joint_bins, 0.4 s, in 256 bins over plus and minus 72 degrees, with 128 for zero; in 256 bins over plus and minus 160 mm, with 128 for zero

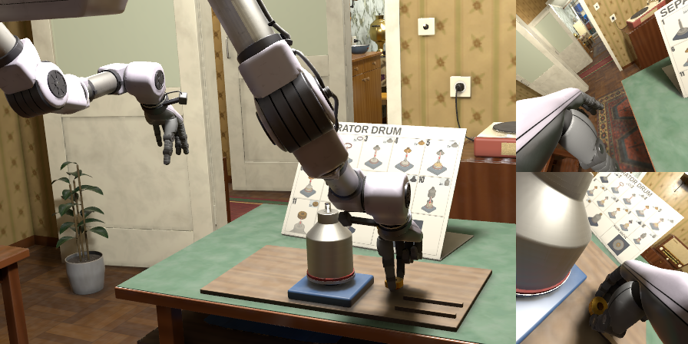R joints -19 29 76 33 -21 -3, 311 -502 42, 0 -3 -100, 100 -10 0, 27, tips 14 23 125, 22 65 126, 5 64 125, -11 40 62, -27 38 56. L joints 29 -14 63 164 56 -172, 635 26 224, 0 0 -100, -100 0 0, 96, tips 15 12 123, 26 -105 124, 5 -106 125, -16 -106 122, -40 -102 103. Torso joints 672. Base. Camera -1055 -567 575, 95 22 -22, 21 -98 -6

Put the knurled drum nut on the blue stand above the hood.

111 145 162 134 117 129 30 129 133 125 128 126 127 128 126 127 128 129 126 128 129 127 128 128 128 128 128 128 255 128 128 128 128 128 128 128 128 128 128 128 128 128 128 128 128 128 128 128
